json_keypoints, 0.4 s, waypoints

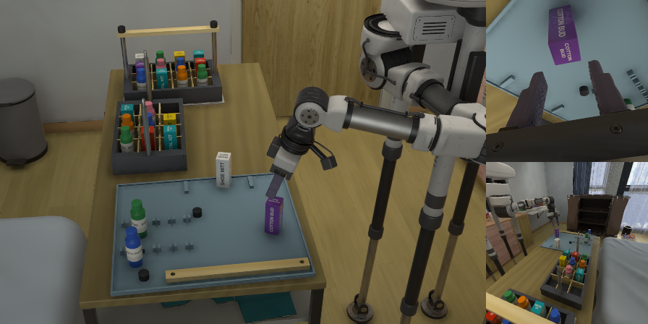R 548 243 136, 27 -13 -95, 43 90 0, 46. Base. Camera 747 1297 959, -10 -81 -58, -99 12 0
{"arm": {"points": [515.0, 258.2, 250.3, 533.6, 213.0, 135.9, 561.8, 272.1, 135.9]}, "base": [0.0, 0.0, 0.000]}

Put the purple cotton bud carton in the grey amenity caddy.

{"arm": {"points": [517.3, 259.6, 198.1, 533.8, 214.5, 83.3, 563.0, 273.2, 83.2]}, "base": [-0.2, 0.1, 0.000]}
